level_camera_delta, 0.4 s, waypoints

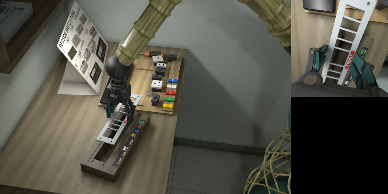R -98 996 1048, 0 100 0, 94 0 -34, 74. Base. Camera 1868, 0 65 76, 100 0 0

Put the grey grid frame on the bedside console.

R481499429500505500490 B500500500
